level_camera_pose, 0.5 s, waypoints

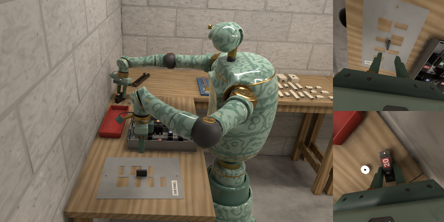R -258 766 1624, -10 98 -18, -88 0 48, 28. L -71 649 911, -1 100 0, -4 0 100, 36. Base. Camera 1661, 2 47 88, 100 -4 0
R436691656490598482412500548028 L482662478499600500496500600036 B500500500

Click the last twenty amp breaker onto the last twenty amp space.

R436686656490598482412500548013
